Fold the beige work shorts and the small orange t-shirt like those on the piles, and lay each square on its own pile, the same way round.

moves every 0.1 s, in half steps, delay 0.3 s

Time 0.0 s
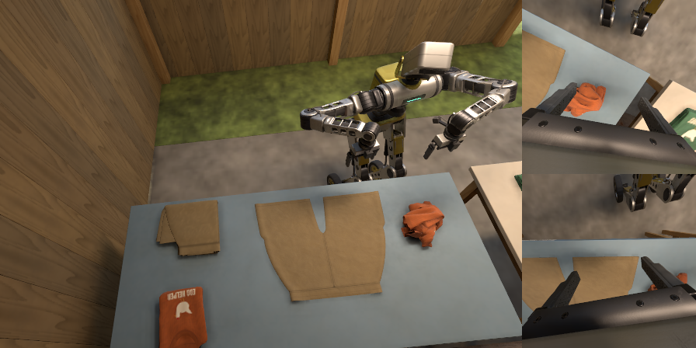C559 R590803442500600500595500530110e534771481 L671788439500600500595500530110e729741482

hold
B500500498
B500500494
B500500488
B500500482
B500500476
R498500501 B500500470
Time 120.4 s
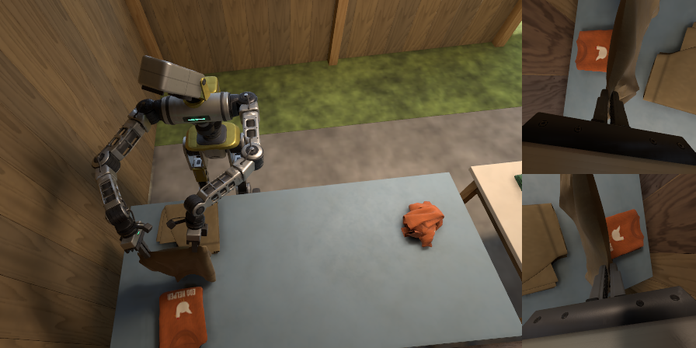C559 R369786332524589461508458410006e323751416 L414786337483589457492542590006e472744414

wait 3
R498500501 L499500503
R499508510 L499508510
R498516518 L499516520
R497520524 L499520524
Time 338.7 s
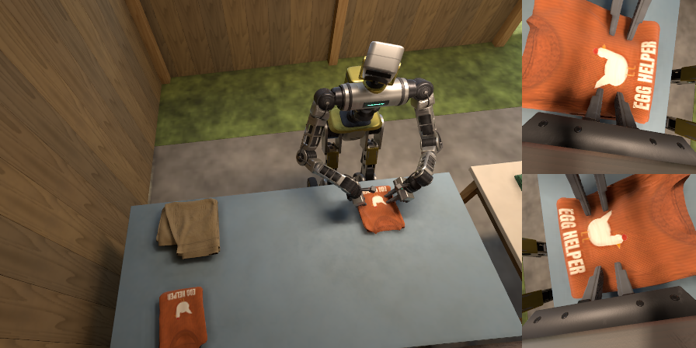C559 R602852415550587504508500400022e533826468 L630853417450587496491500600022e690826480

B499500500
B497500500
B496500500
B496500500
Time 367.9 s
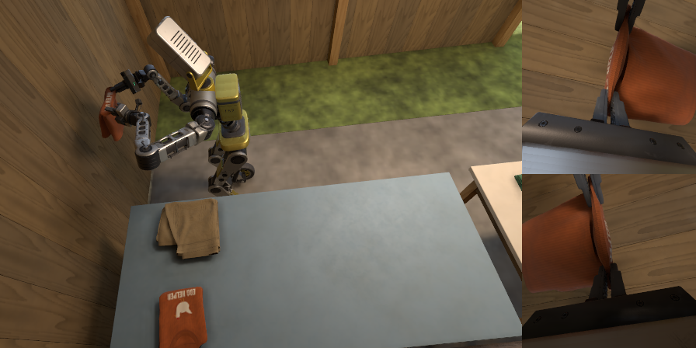C559 R289764535416503445496400500008e363829573 L292764504408503539503600500007e369743417

B509500523
B513500531
R501500497 B516501539
L499500498 B519501546
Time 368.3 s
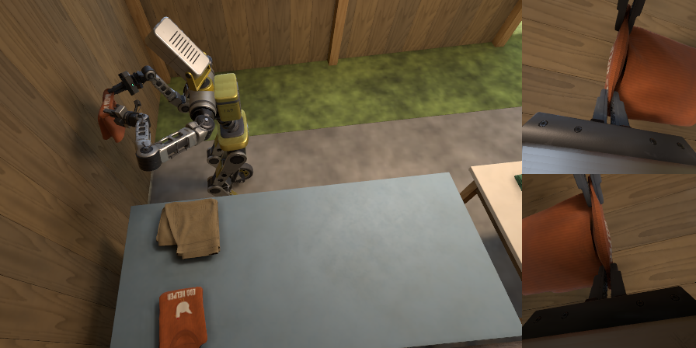C559 R288764530418503443496400500008e360829571 L291764499407503536503600500007e369743416

B522501552
L501500497 B524501557
B526502563
B528502568
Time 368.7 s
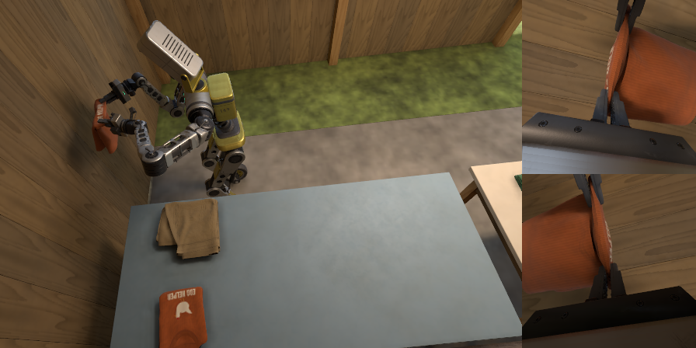C559 R281764512426503433496400499008e349829563 L289764482403503524503600501007e376743410

R501498497 B529502572
B530502575
L500500500500498500500 B532502578
L502500499 B533502580
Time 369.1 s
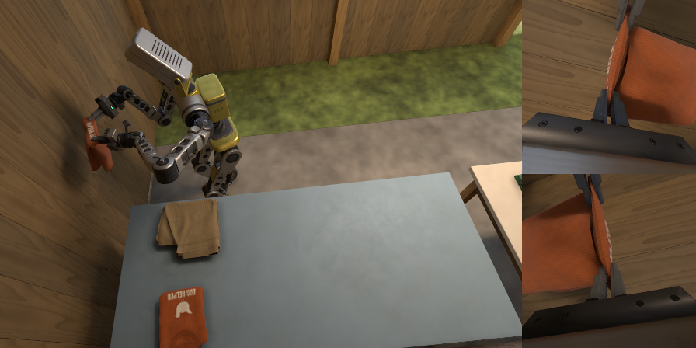C559 R276764482441503419497400498008e332829546 L289764454400503504503600501007e389743401

B533503581
B533503581
B533502581
B532502579
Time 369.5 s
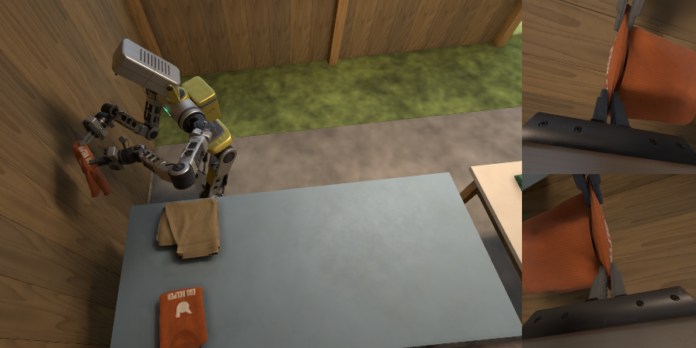C559 R277764446462503407497400498008e317828522 L297764422402503479503600502007e406743395

B531502577
B530502574
B529502571
B528502566
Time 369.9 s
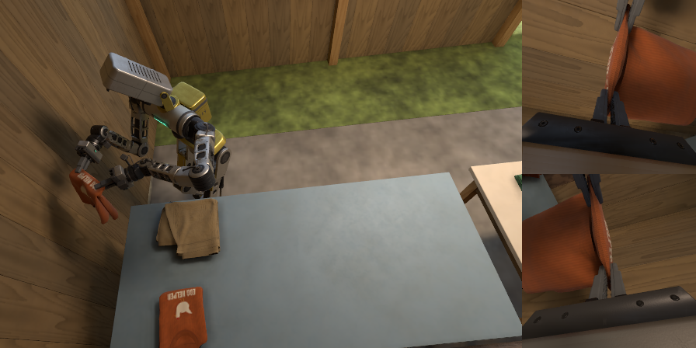C559 R286764414483503401498400497008e307828493 L311764395409503459502600503007e426743392

B525502561
B523501556
R499500503 B520501550
L498500501 B517501542
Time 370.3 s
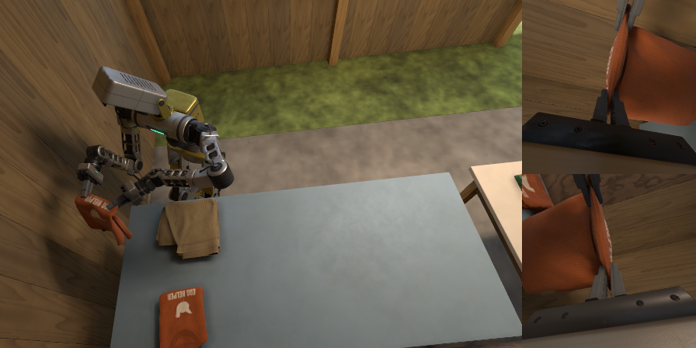C559 R304764382508503400498400496008e305828467 L332764369422503438501600503007e443743394

L498500501 B514500535
B512500528
B509500521
R498500501 B505500513
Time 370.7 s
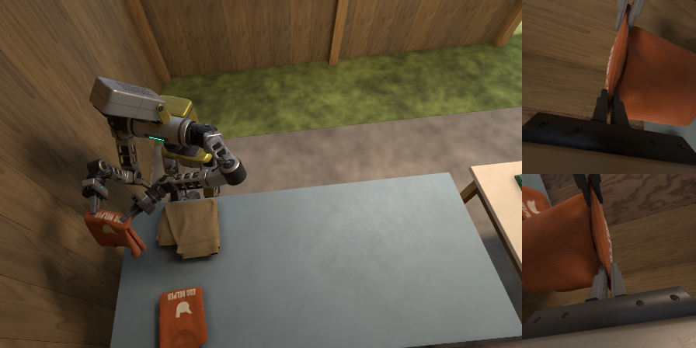C559 R318764365522503403499400496008e307829448 L348764357432503427501600503007e454743398

L498498501500502500500
L497498502 B500500501
B501500502
B502500504
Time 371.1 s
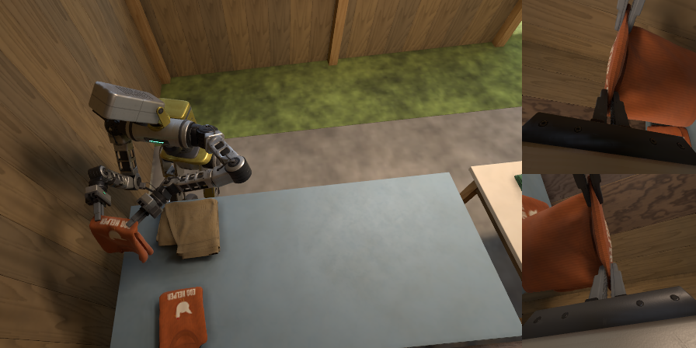C559 R324764359528503404499400496008e309829440 L354764353436503423501600503007e459743400

B502500505
B503500506
B504500508
B504500510
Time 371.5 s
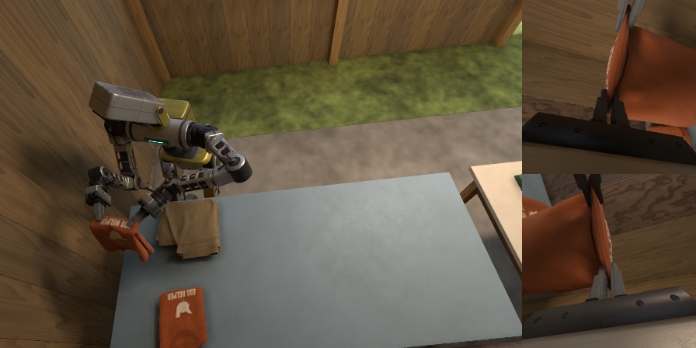C559 R325764359528503404499400496008e309829440 L355764353436503423501600503007e460743400

B504500511
B505500512
B505500513
B506500513
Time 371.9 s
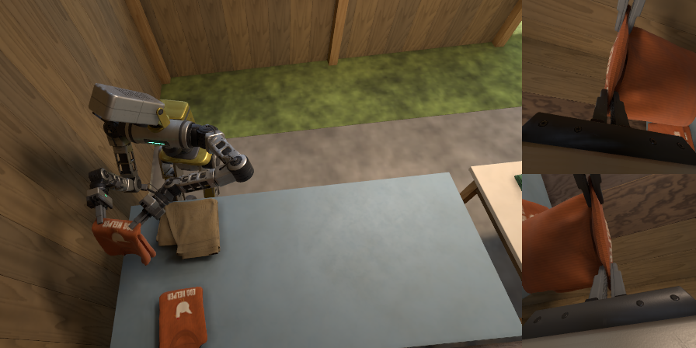C559 R328764356531503405499400496008e310829437 L358764351438503422501600503007e461743401

B506500514
B506500515
B506500516
B507500517
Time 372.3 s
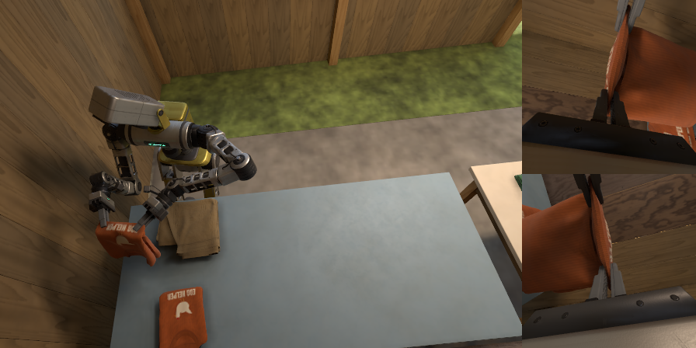C559 R332764352535503406499400496008e311829432 L363764348441503419500600503007e464743402

B507500517
B507500517
B507501517
B507501518
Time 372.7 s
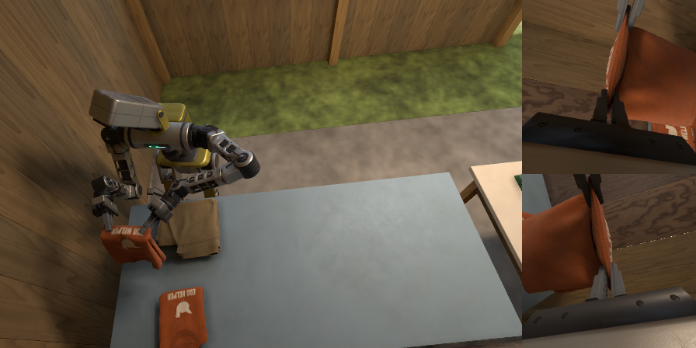C559 R338764348539503408500400496008e313829427 L369764345445503416500600503007e467743405

B507500517
B507500517
B507500516
B507500516
